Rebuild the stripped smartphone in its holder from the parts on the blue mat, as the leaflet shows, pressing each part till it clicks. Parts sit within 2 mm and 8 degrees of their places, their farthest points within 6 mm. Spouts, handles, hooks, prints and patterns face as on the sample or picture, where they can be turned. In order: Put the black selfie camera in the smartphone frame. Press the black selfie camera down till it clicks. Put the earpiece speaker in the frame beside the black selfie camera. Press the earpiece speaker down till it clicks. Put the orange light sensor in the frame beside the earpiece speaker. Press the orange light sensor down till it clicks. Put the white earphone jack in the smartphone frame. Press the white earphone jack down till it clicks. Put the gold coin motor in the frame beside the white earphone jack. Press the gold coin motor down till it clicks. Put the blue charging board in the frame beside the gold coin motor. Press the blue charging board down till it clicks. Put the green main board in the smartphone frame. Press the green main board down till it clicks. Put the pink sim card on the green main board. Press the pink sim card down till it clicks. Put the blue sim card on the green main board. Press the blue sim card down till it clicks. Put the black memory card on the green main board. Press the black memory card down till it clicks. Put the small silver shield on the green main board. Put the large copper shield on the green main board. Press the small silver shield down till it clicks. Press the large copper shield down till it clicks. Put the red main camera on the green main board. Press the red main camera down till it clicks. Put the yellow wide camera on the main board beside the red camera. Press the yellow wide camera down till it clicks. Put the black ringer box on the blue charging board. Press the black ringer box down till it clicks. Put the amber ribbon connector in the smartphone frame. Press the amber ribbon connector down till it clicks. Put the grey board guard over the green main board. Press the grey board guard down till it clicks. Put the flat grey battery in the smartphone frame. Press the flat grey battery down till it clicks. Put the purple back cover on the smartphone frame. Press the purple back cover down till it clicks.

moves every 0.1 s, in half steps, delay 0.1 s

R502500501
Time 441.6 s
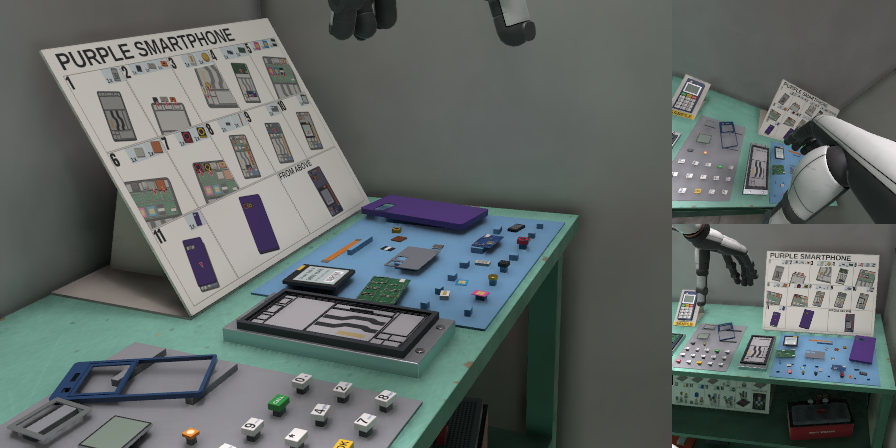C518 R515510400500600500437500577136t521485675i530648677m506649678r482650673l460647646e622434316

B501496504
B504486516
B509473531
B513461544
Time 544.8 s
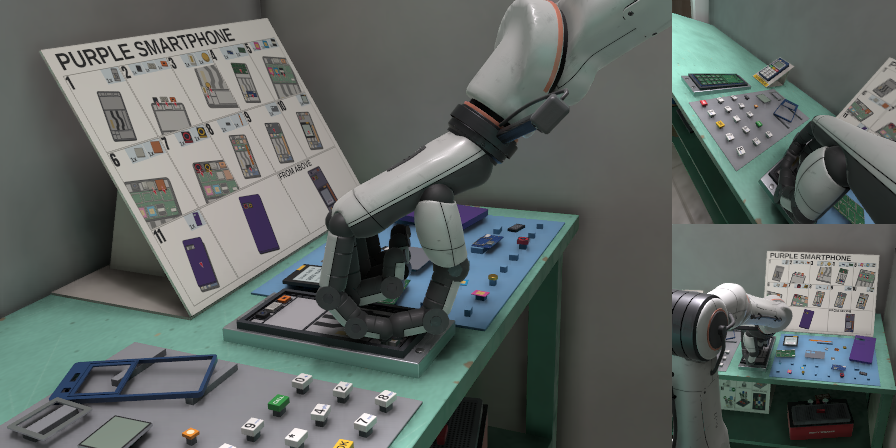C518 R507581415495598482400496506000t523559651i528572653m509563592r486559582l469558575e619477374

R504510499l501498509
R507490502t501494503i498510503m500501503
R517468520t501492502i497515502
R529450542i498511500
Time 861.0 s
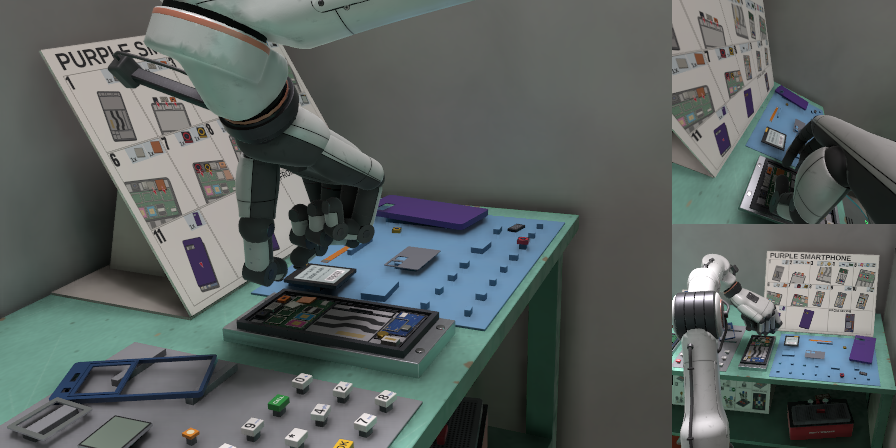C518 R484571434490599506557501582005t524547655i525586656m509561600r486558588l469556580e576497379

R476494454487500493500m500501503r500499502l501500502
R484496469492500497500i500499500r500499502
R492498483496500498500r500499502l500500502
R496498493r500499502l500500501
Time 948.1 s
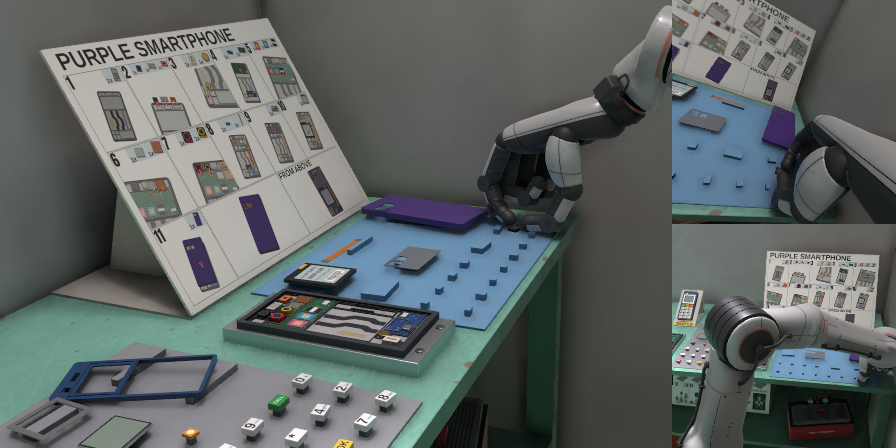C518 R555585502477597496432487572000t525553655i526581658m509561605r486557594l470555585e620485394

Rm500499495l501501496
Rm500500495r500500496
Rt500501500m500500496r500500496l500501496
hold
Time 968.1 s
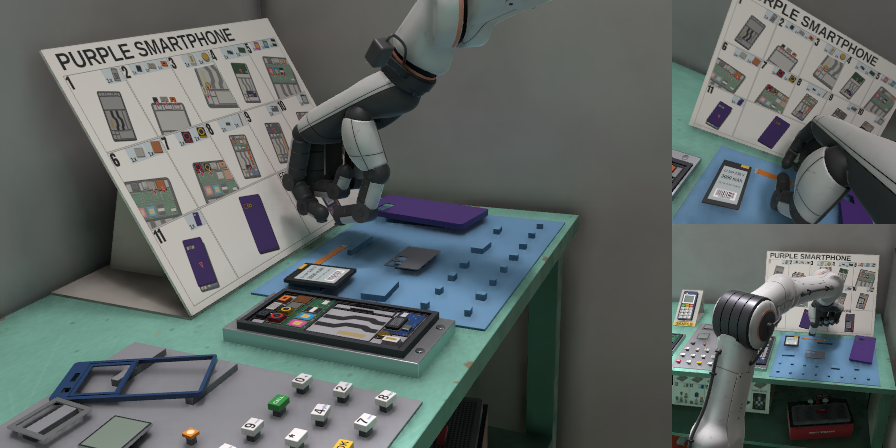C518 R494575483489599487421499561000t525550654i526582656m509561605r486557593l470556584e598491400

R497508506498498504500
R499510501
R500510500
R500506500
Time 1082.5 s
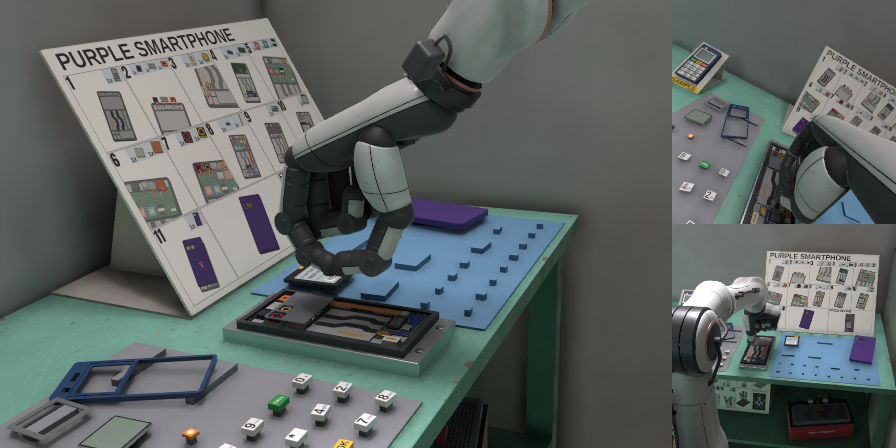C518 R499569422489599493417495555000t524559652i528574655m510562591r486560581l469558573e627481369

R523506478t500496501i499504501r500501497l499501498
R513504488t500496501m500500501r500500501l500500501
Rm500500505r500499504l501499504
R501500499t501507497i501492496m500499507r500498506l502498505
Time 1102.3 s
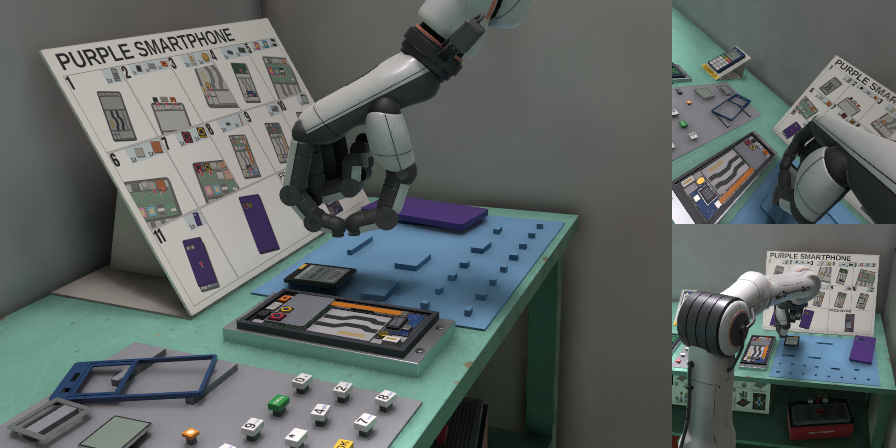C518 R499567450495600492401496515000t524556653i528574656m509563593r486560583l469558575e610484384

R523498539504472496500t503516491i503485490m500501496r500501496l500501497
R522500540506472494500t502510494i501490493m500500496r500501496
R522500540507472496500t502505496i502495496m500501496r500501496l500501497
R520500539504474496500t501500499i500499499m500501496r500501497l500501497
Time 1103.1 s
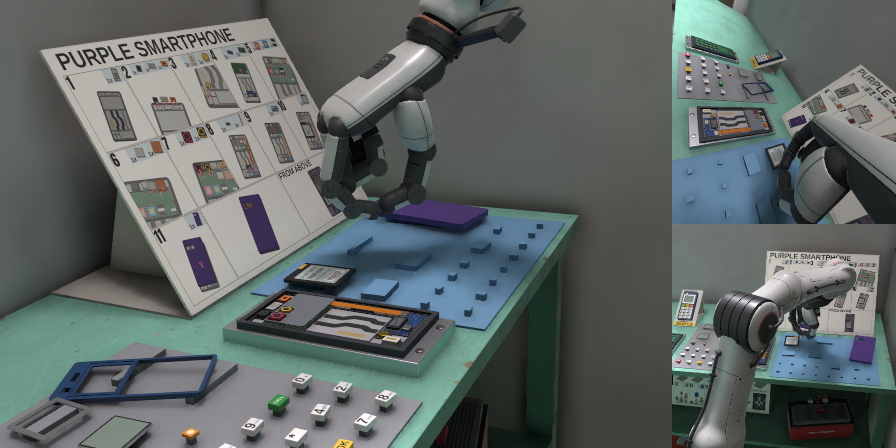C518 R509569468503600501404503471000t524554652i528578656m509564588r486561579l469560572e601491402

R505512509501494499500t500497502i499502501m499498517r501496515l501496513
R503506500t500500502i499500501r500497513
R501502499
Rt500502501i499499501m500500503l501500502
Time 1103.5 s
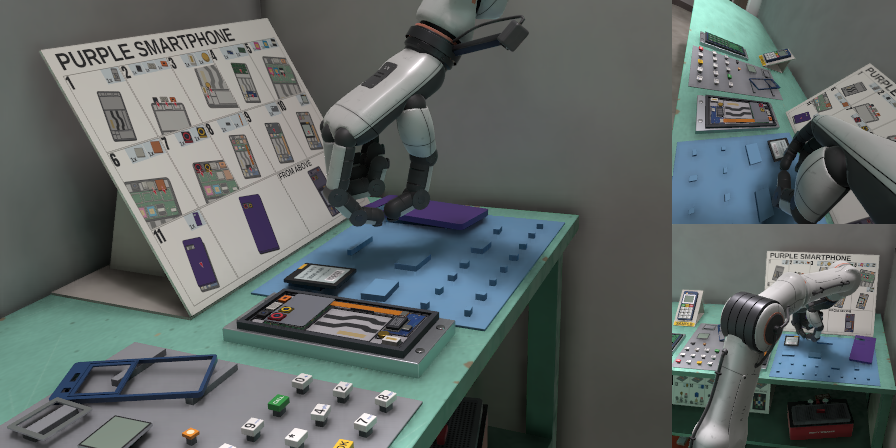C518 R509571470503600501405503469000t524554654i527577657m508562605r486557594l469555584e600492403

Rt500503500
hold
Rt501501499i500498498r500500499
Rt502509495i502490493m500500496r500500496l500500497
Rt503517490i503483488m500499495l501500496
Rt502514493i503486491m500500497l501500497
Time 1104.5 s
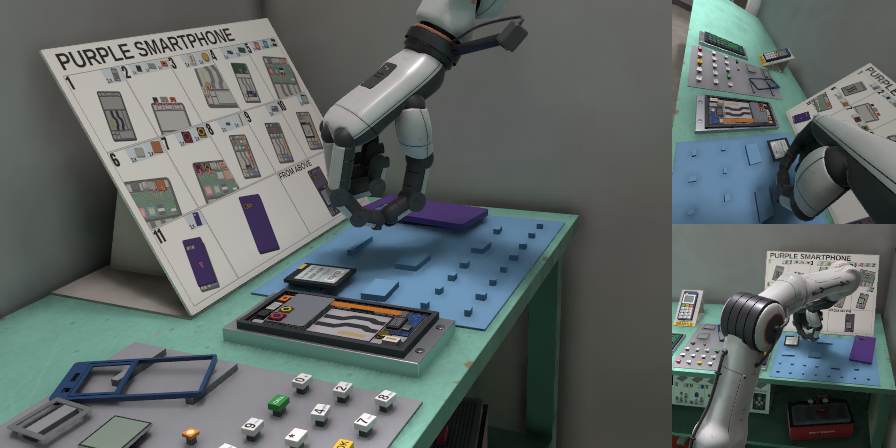C518 R509571470503600501405504469016t524542672i523596676m509562603r486557591l470556583e600492403

Rt499459498i500538495m500500502
Rt500483496
Ri501503499
hold
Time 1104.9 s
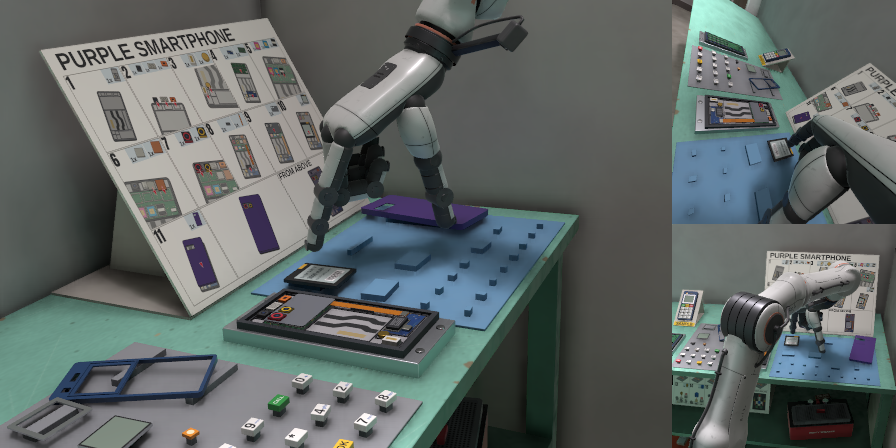C518 R509571470503600501405504469097t521487676i521650675m509561605r486557593l470556584e600492403

Ri500499501
Rt501500500
R503506497
R504518493
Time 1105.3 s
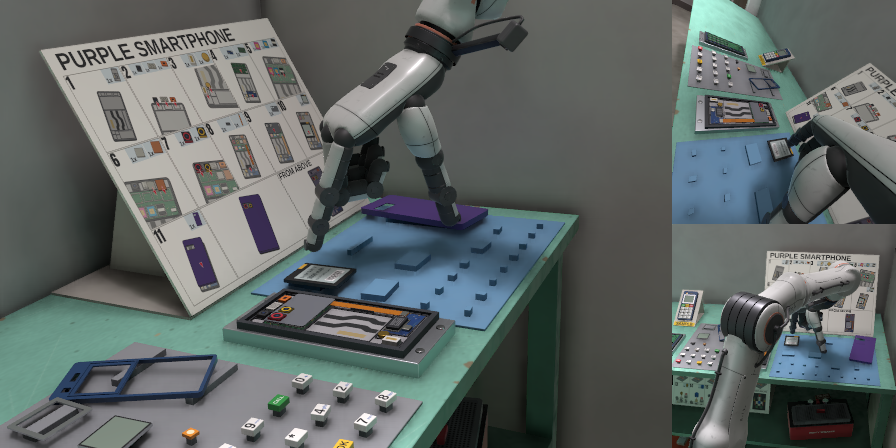C518 R509571469503600501405504469101t521484675i522649676m509562605r486557593l470556584e600492403

R504524493
R504520496t500501500i500499500
R501514499
R501510499
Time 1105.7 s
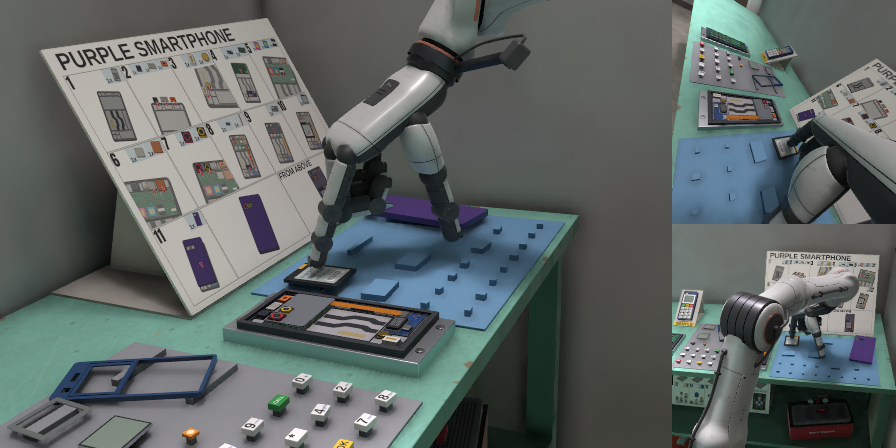C518 R510576469503600501405504469099t522484675i522648676m509562605r486557593l470556584e600492403

R501506499500498500500
hold
R501498499500500500500i500498501
Ri500497501
Ri500498501
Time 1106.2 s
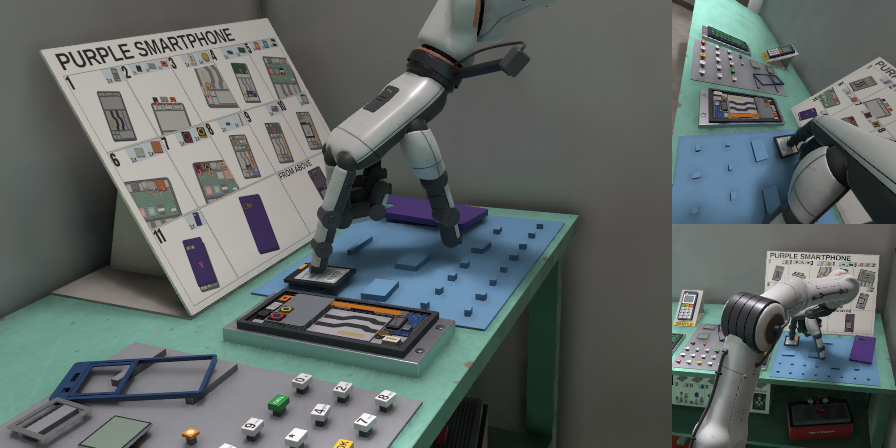C518 R510577469503600501405504468098t522485675i521647676m509562605r486557593l470556584e600492403

Ri500501500
hold
hold
R500498500i500501499
R498498504
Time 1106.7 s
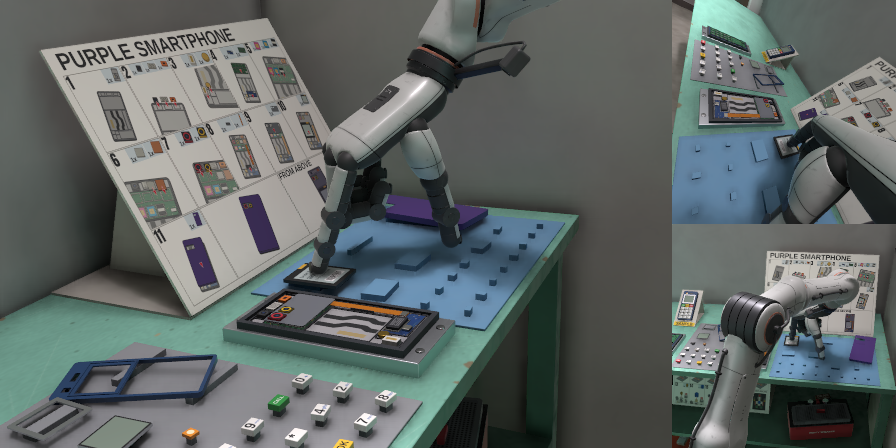C518 R510577469503600501405503468099t522485675i521647677m509562605r486557593l470556584e599492403

R494498508i500502499
R493500513i500505498
R491500514i500507497
R494500511i500508497
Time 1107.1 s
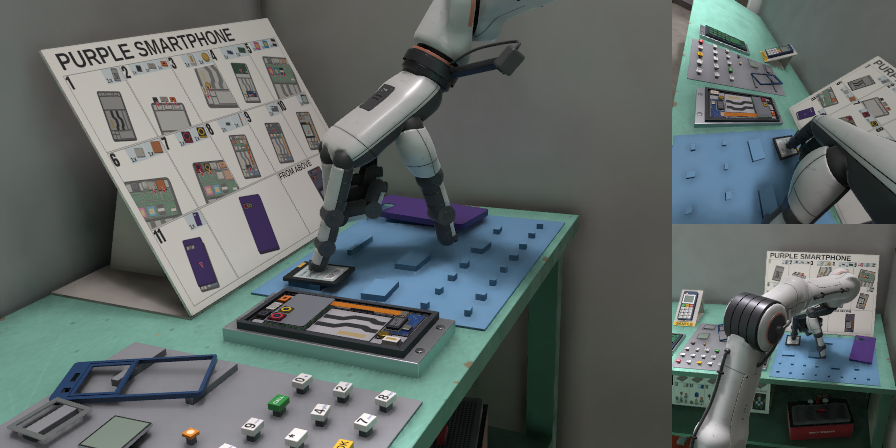C518 R508577470503600501405503468097t522485675i522644678m509562605r486557593l470556584e598493405

R496498507i500508497
R498494504i500508497
R500490500i500507497
R501482499i500504498
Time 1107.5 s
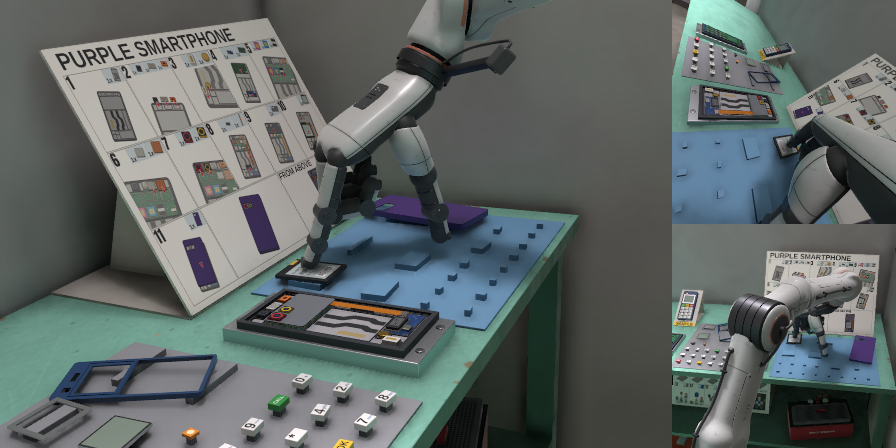C518 R507576472503600501405504468099t522485675i522647676m509562605r486557593l470556584e597495407

R501476499i500501499
R501478499
R501486499
R501492499i500505498
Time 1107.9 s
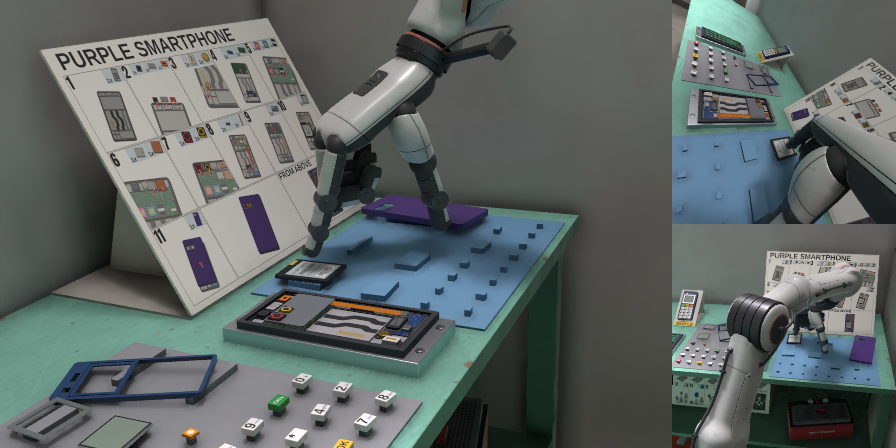C518 R507572472503600501405504468096t522485675i522643678m509562605r486557593l470556584e597494406

hold
Ri500506498
Rt500503501i500502499
hold
Rt500503501
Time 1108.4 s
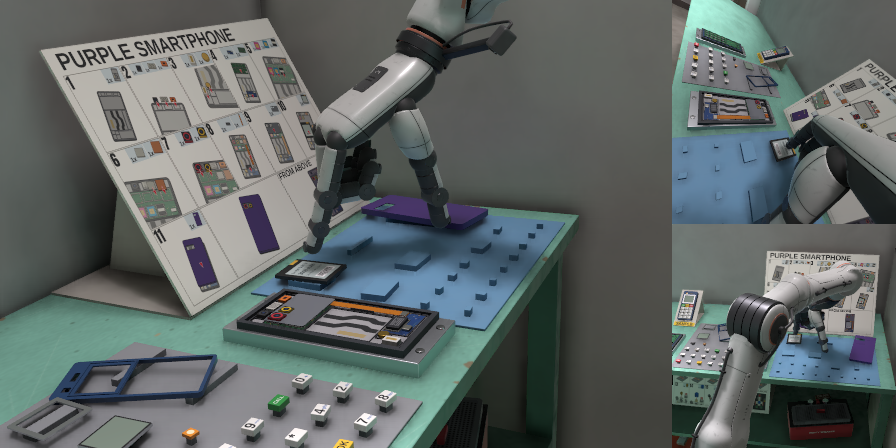C518 R507572472503600501405504468093t522487676i522640679m509562605r486557593l470556584e597494406

hold
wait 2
R496498498500510500500t499508501i499500499
R490496496501522501500t499513501i499494499
R490496493501530501500t500513500i500494498
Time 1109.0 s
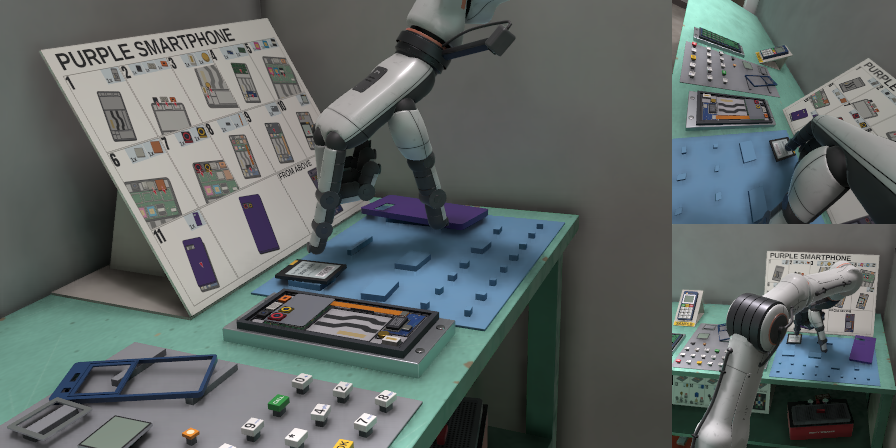C518 R506572472504600501404504474085t521492677i521635680m509562605r486557594l470556584e598493404

R492496494501534501500t500510500
R493498496503534503500t500510500i500495499
R493498496504534502500t500511500i500491500
R492498494504534502500t500510499i500487500
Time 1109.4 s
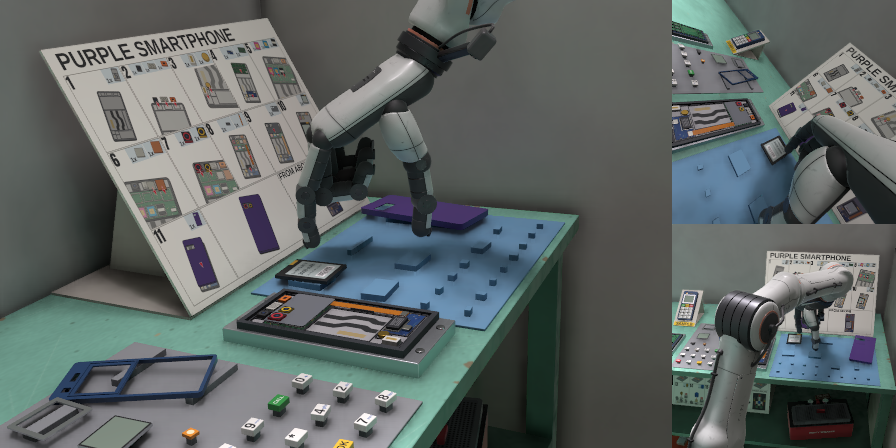C518 R504572471503600501400503499067t521507677i521628678m509562605r486557594l470556584e601489398

R492496494503534503500t500509500i500488500
R493498496503534503500t500508498i500488493
R494498494503534503500t500510492i500488486
R494498494503534503500t500510486i500494491
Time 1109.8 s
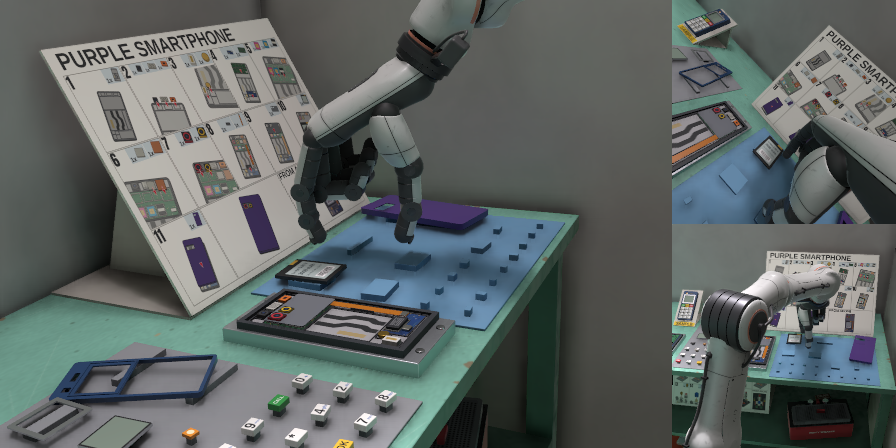C518 R502572471502600501402502522049t521517676i521613677m509562605r486557594l470556584e603487394

R493498496503534503500t500507487i500496491
R493498496503534503500t500503492
R494498494503534503500t502511492i502488490
R493496496501534501500t502505494i502495493
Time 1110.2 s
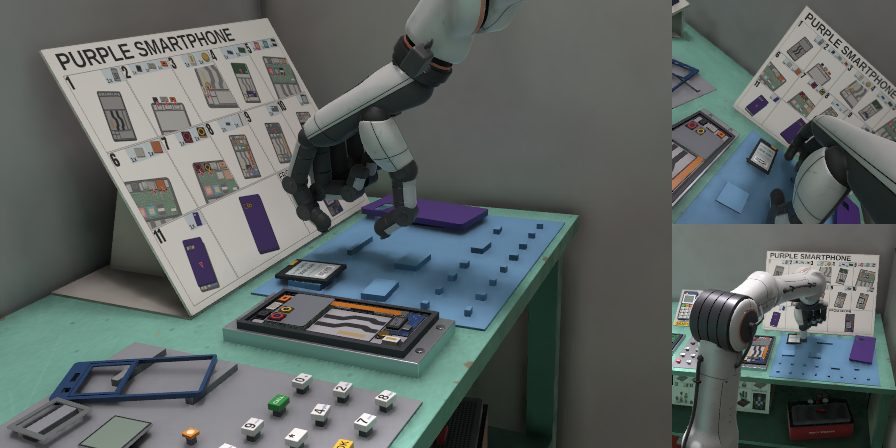C518 R500572470500600502412500547033t522528662i522604663m509562605r486557594l470556584e605486389

R492498494501534501500t500498500i500502501
R492500494503534503500
R493500493503534503500
R493498496501534501500
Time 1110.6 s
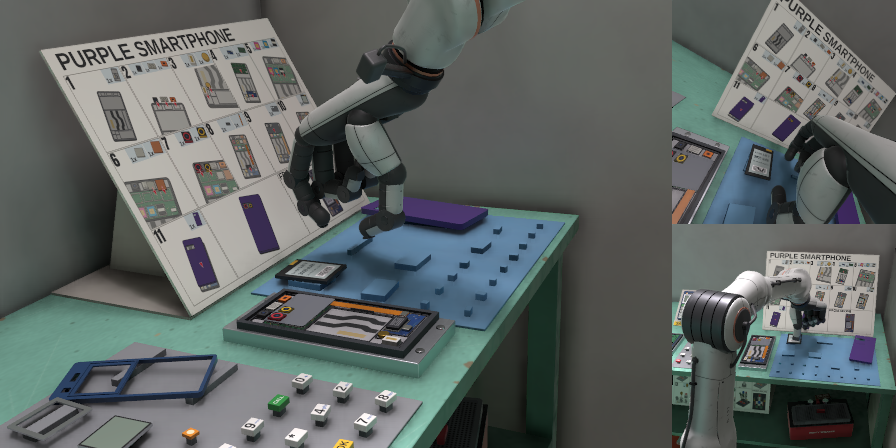C518 R498572469499600502427497568031t522530659i523603661m509562605r486557594l470556584e605485386

R493498496501534501500
R493498496501534501500
R492500494501534501500
R493500496500534503500
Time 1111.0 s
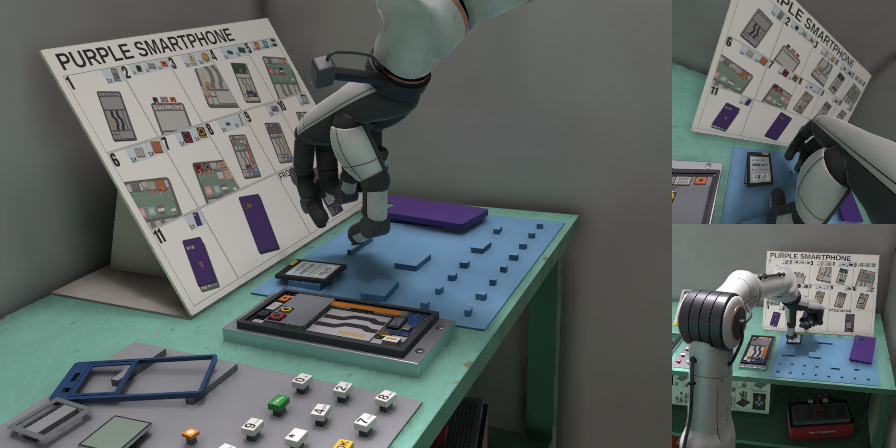C518 R496571468497600503450496587033t522528660i522604662m509562605r486557594l470556584e603485384

R493502496500534503500
R493500496501534504500
R492500494501536504500
R492500494500534503500
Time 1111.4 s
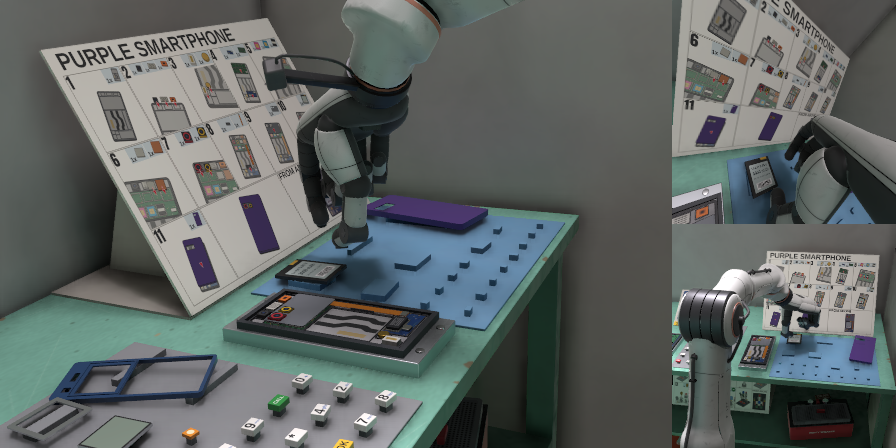C518 R494572467494600505475494597033t522528660i522604662m509562605r486557594l470556584e598487384

R493502496500534503500
R493504496500534503500
R493504496500534503500
R493504496498534504500
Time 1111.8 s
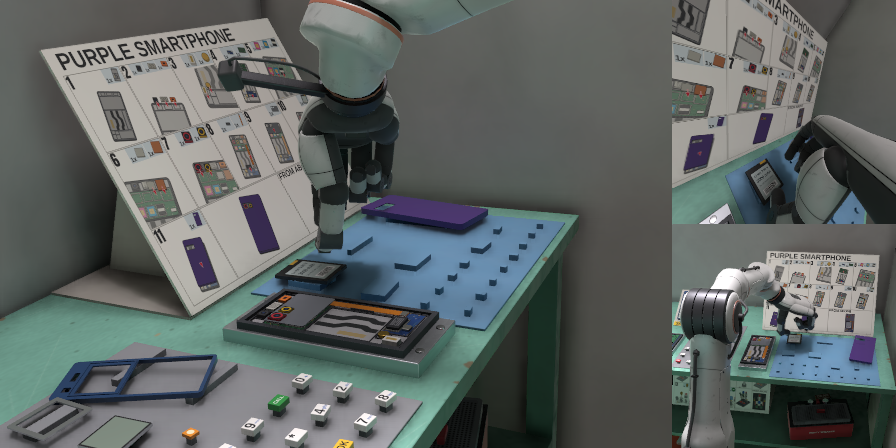C518 R492572467493600506498494600033t522528660i522604662m509562605r486557594l470556584e593489385

R493504496498534504500
R493504496498534504500
R493506496498532504500
R494508497500532503500
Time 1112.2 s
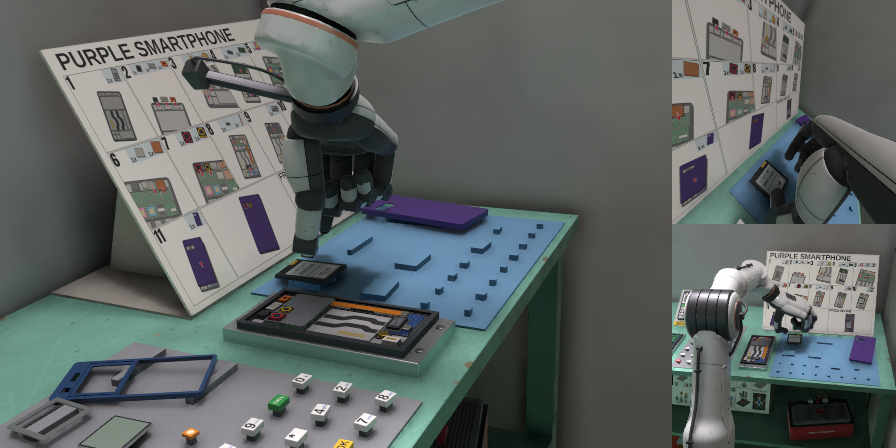C518 R490574466490599508528495596033t522528660i522604662m509562605r486557594l470556584e584493387

R496510496498532504500
R496514496497524503500
R499512499499516501500
R500508500
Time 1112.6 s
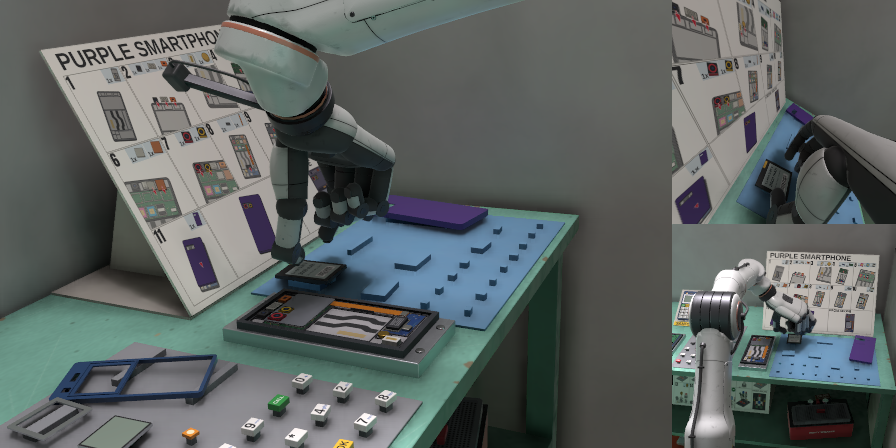C518 R489576465490599509547497588033t522528660i522604662m509562605r486557594l470556584e578498389

R501500501500502500500
R503498500
hold
hold
hold
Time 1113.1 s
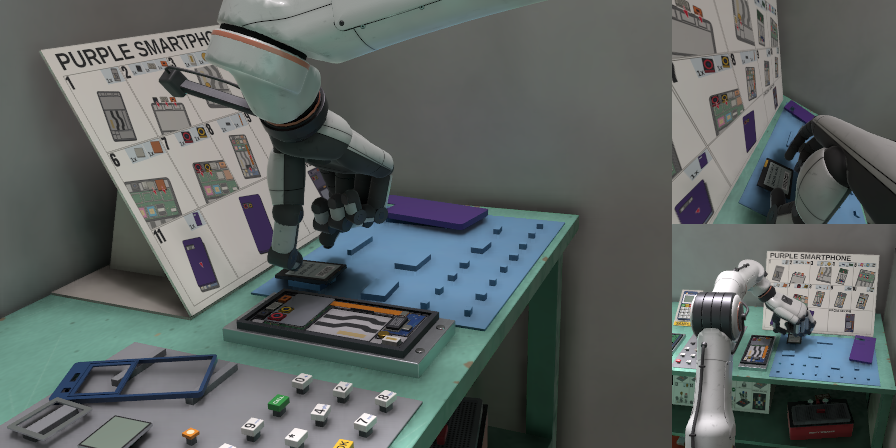C518 R489577465490599509549497587033t522528660i522604662m509562605r486557594l470556584e578498389

R500506500
R499514501
R500516503
R501514501
R503510500
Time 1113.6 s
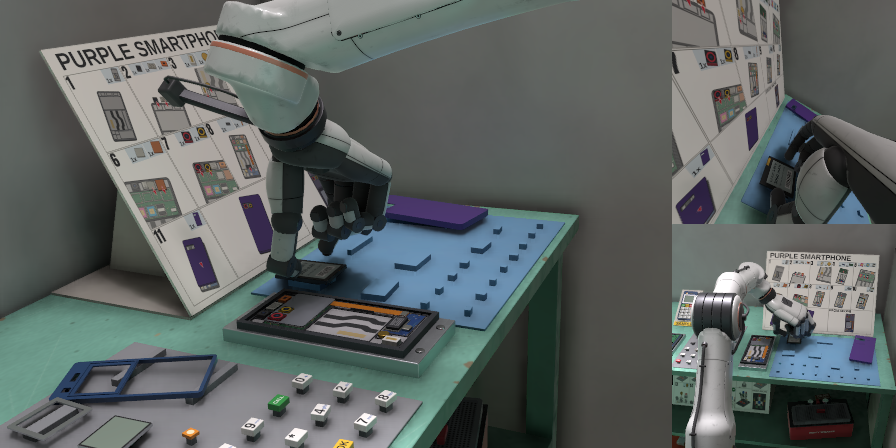C518 R488580465490599509549497587033t522528660i522604662m509562605r486557594l470556584e577499389

R501510499
hold
Rt501503495i501498495
R503502500t501506494i501496494
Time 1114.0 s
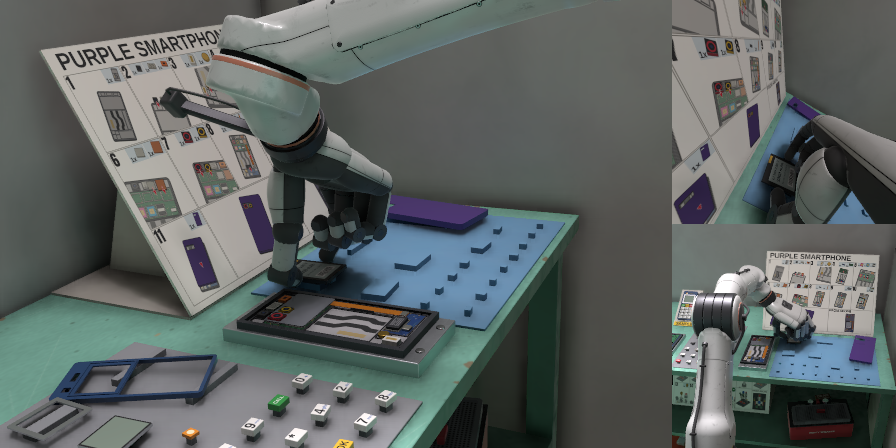C518 R488582465490599509549497587033t522528660i522604662m509562605r486557594l470556584e576499389

R503506500t501505495i501496495
R503506500i500496499
Rt499498503i500499500
Rt499501503i500497499m500500497r500500498l500500498
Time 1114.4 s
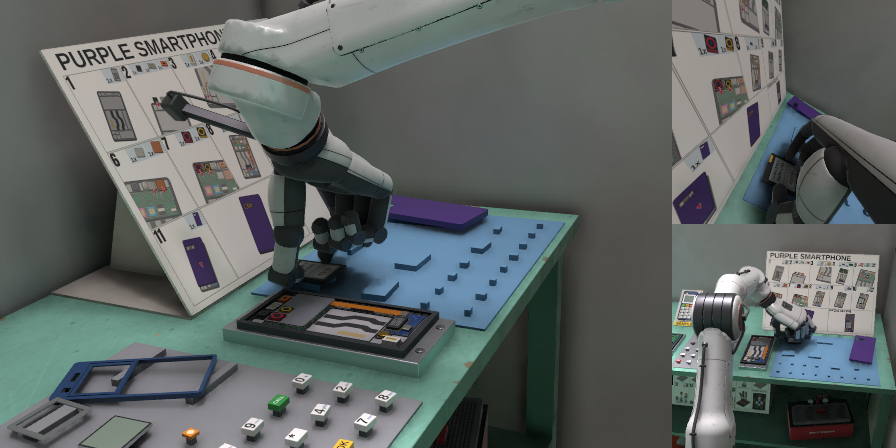C518 R488583465490599509549497587027t524533655i523601656m509562605r486557594l470556584e576499389

Rt499503502i501496498m500499495r500500496l501500496
Rt500503501i501497499r500500496
Rm500500495r500500496l501501496
Rt500503500i500496499m500500495r500500496l501501496
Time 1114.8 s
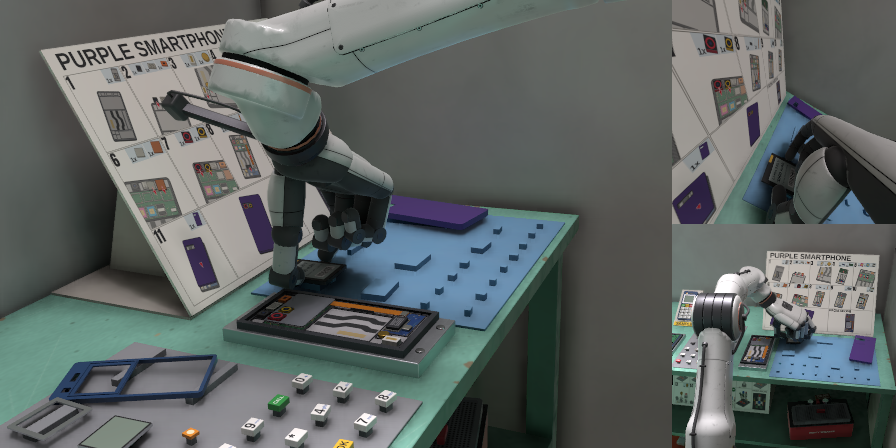C518 R488583465490599509549498587027t523532657i524601657m509561601r486557590l470556581e577499389

R500500500r500500496
R500496500m500500496r500501496l500501497
R500492500t500504500m500500496r499501496l500501497
R501484499t501505497i501495498m500500496r499501496l500501497
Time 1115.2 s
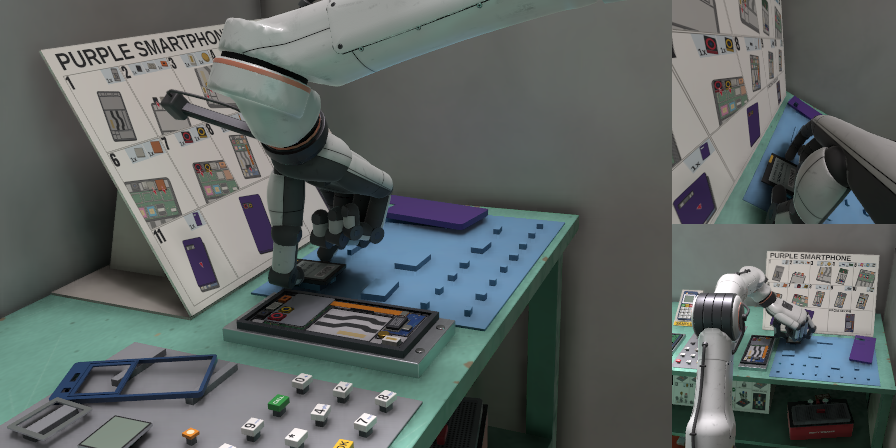C518 R488582465490599509549498587027t523532658i523600657m509561595r486557585l470557576e576499389

R505464487m500501496l500501497
R509450469i501495499r500502498l500501498
R517454440500502500500m500502498r500502498
R523474417t500505498m500502498l500501499
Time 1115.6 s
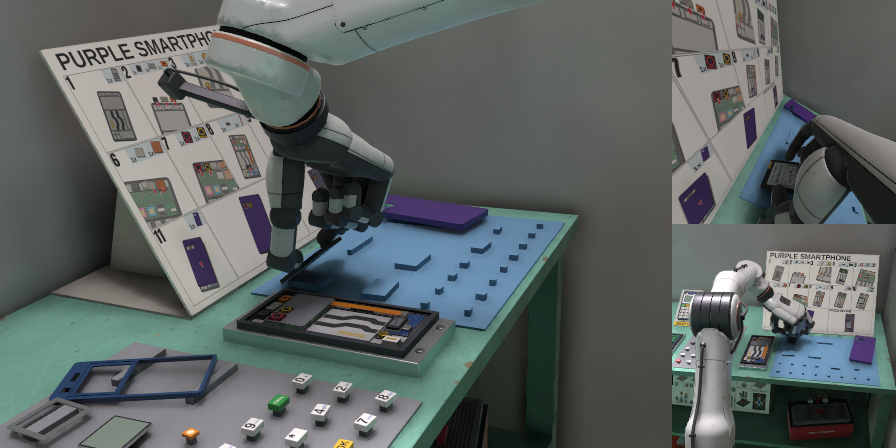C518 R489575460489599509549497587028t524532656i524600657m509562590r486558581l469559573e580495386

R526486403500504500500r499502498
R528496402
R528502404499504499500
R526506414
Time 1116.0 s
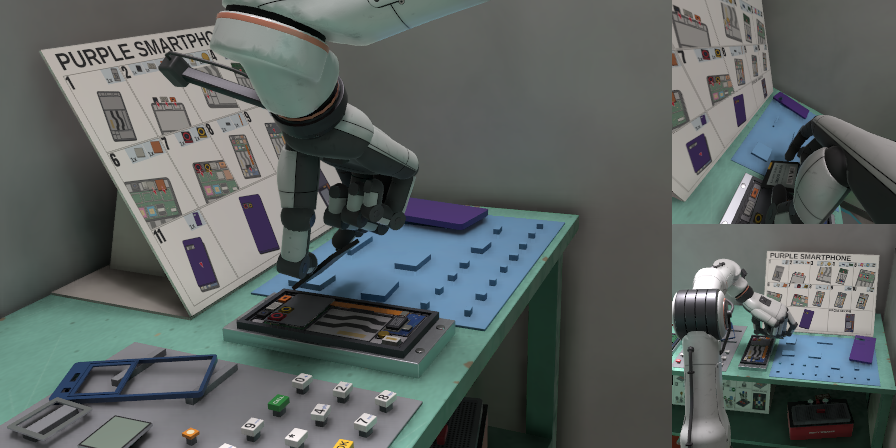C518 R494572442489599510551497586029t523532656i524600657m509564589r485560579l469559572e587491379

R521514433
R518518449
R511518471499502499500
R505516487
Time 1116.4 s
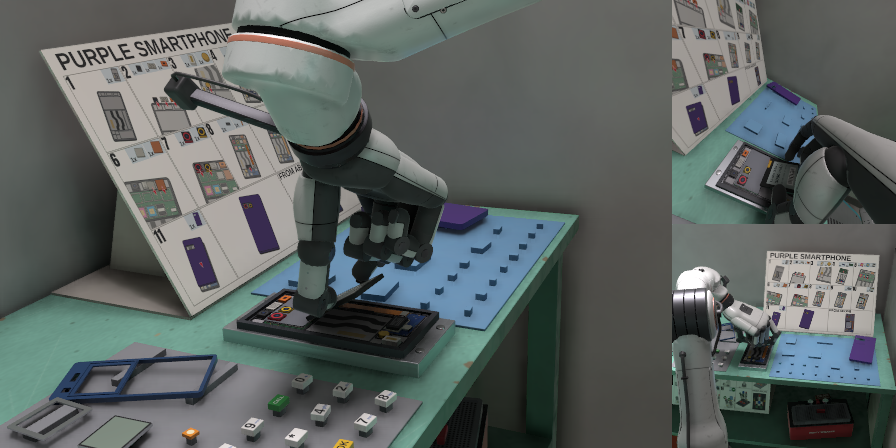C518 R498575427489599510552497585029t523532656i524600657m509564589r485560579l469560572e591488374

R502510496
hold
R503498500497500500500
hold
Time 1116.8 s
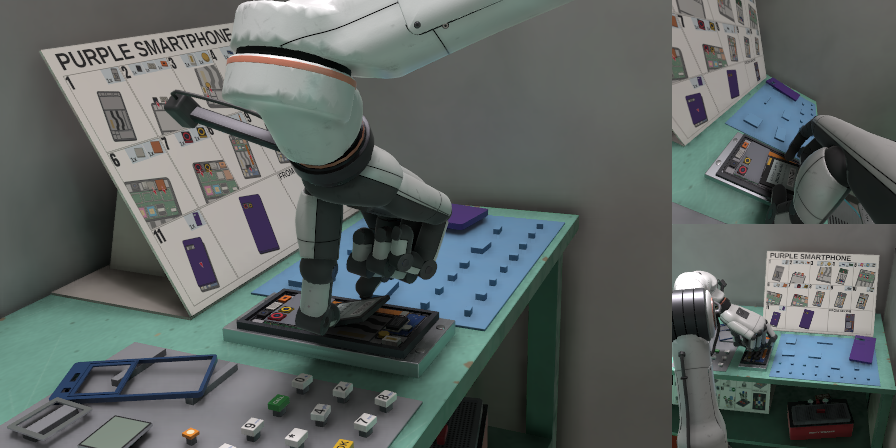C518 R499578425490599510553497585029t523532656i524600657m509564589r485560579l469560572e591488374

hold
hold
R503502500506496506500
R506504500510492513500
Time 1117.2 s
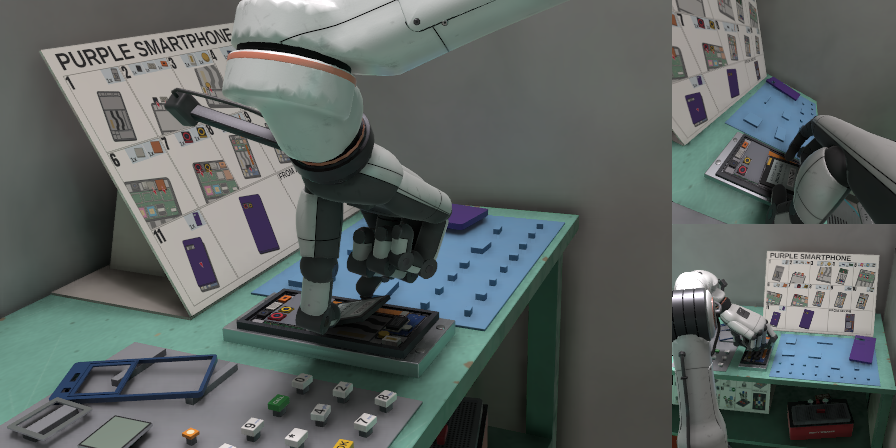C518 R499577425490599509553498585029t523532656i524600657m509564589r485560579l469560572e591488374

R508506500512492516500
R507504499511494514500
R504508499508496509500
R503510500503498503500
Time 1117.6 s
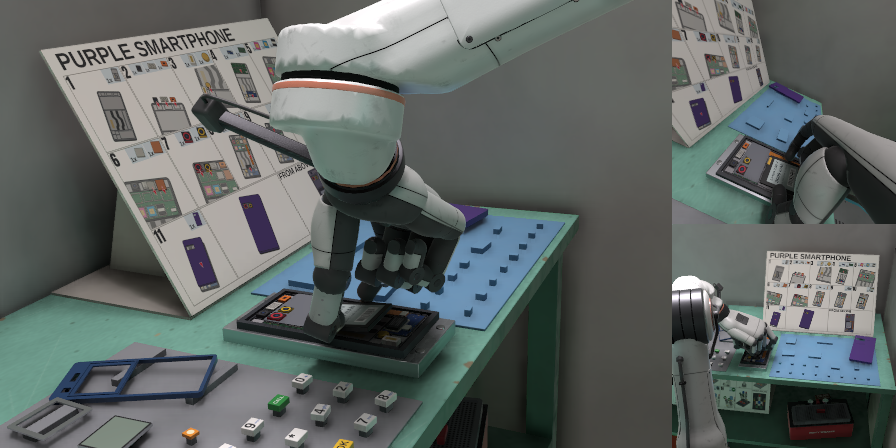C518 R499579425479596517548495587029t523532656i524600657m509564589r485560579l469560572e598485372

hold
hold
hold
Rt499504500i500497499
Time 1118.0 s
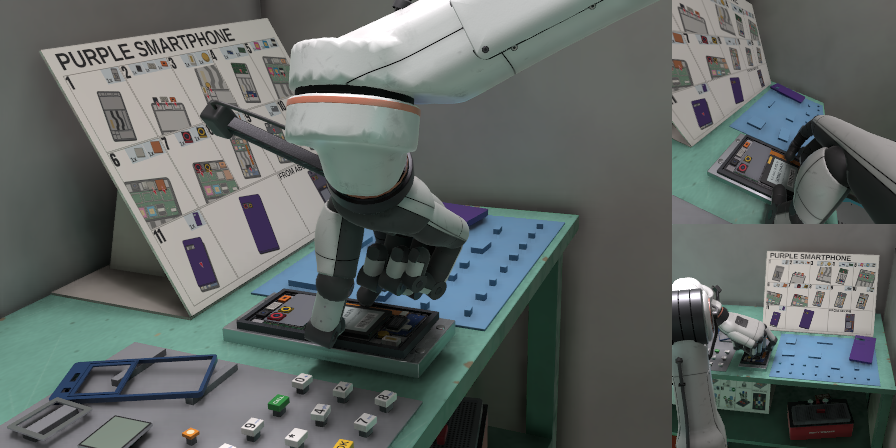C518 R499580425478596517548496588029t524532655i524600657m509564589r485560579l469560572e598485372

R503500503t500501500i500499500
R503498503t500499501i500501500
Rt498499502i500502500
R501498501t497499504
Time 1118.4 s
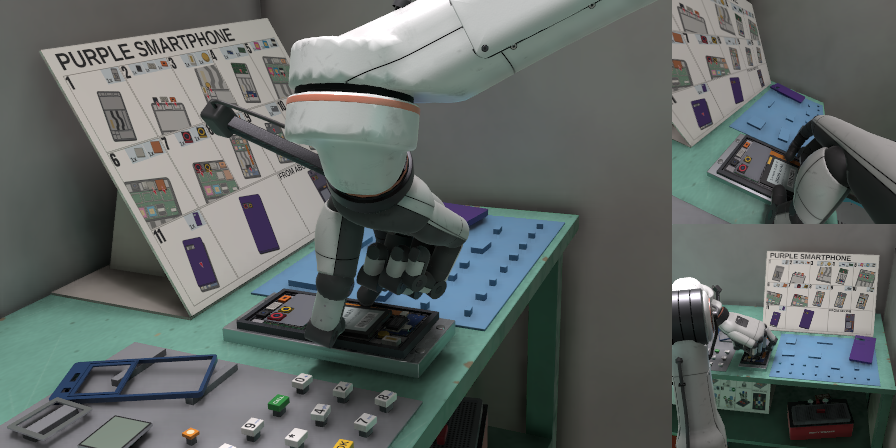C518 R499580425478596517548495588030t523531656i524600657m509564589r485560579l469560572e598485372

Rt497499503
hold
Rt498499501
R503500500t497498501
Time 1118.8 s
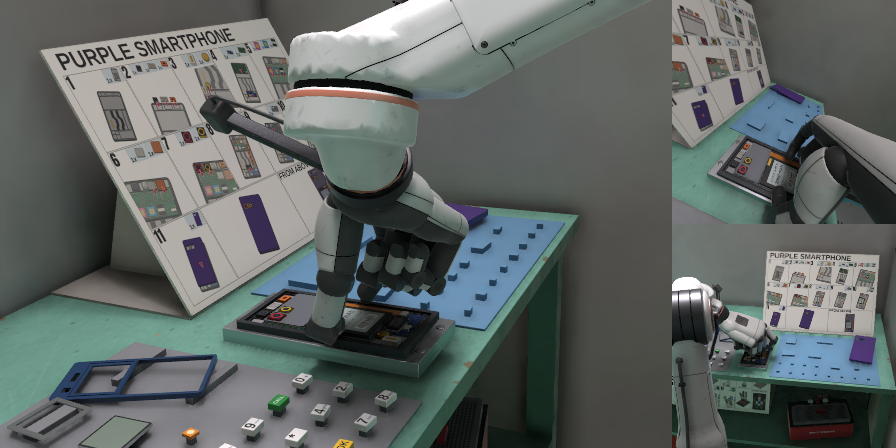C518 R499579426478596517548496588030t522531658i523602657m509564589r485560579l469560572e598485372

R503498500
R503496500r501500500l499500500
R501494499t502502496i500497499m500498517r501497514l501496512
R500492500499502499500t504505495i501495499
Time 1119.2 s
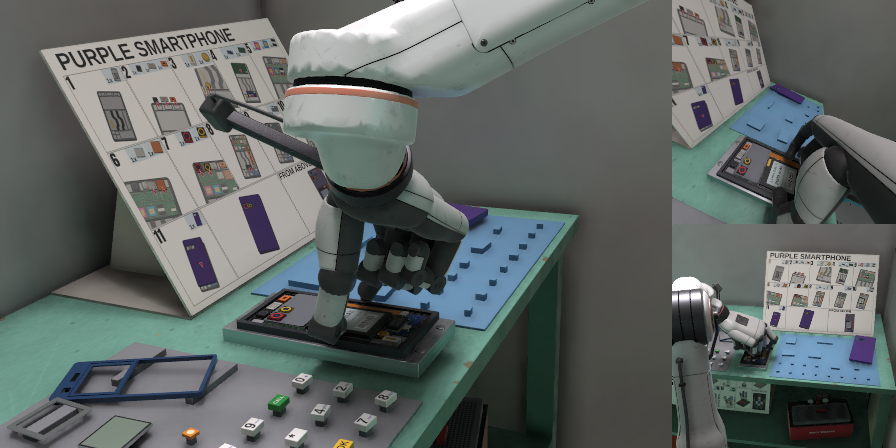C518 R499579426478596517548495588031t520530659i523602657m509564589r486560579l468560572e598485372

R501494501497504497500t504505496r500498512l501497510
R501496501497504497500i501495500l501500503
R500494500497504497500i500495500
R500494500496504498500t500502500
